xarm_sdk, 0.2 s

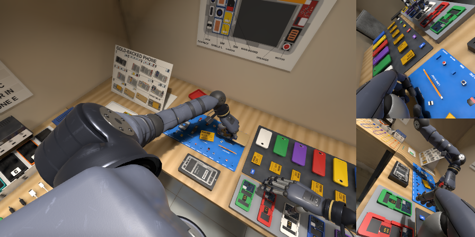R 460 -65 89, -4 26 -97, -13 96 26, 96, tips 15 -12 123, 21 106 124, 4 106 125, -13 107 122, -28 104 102. L 550 246 47, 1 8 -100, -30 95 7, 7, tips 18 -31 107, 18 -62 108, 6 -43 74, -10 -40 66, -22 -39 60. Base. Head 51 51. Camera 98 59 716, 39 49 -78, 78 -62 0
right.set_servo_cartesian([460.3, -65.3, 89.2, 165.0, -0.1, -172.4])
right.set_gripper_position(850)
right.move_thumb(15.0, -12.1, 123.1)
right.move_index(21.1, 105.7, 124.2)
right.move_middle(3.9, 106.3, 125.3)
right.move_ring(-12.5, 106.7, 121.6)
right.move_little(-28.2, 104.4, 102.2)
left.set_servo_cartesian([550.3, 246.4, 46.6, 175.9, 1.8, -162.9])
left.set_gripper_position(65)
left.move_thumb(17.5, -30.5, 106.6)
left.move_index(18.1, -62.5, 107.7)
left.move_middle(6.2, -43.3, 74.3)
left.move_ring(-10.1, -40.0, 66.3)
left.move_little(-21.6, -38.8, 59.6)
base.move(0.0, 0.0, 0.0)
head.move(51.5, 51.0)

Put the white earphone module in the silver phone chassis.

right.set_servo_cartesian([460.1, -65.2, 89.3, 165.0, -0.1, -172.4])
right.move_thumb(14.9, -12.0, 123.1)
left.set_servo_cartesian([550.6, 245.2, 32.5, 175.2, 1.9, -164.9])
left.set_gripper_position(54)
left.move_thumb(17.5, -31.5, 105.6)
left.move_index(18.1, -59.5, 106.7)
left.move_middle(6.1, -43.8, 73.9)
left.move_ring(-10.1, -39.9, 65.5)
left.move_little(-21.5, -39.6, 58.9)
base.move(0.1, 0.0, 0.0)
head.move(51.3, 51.0)
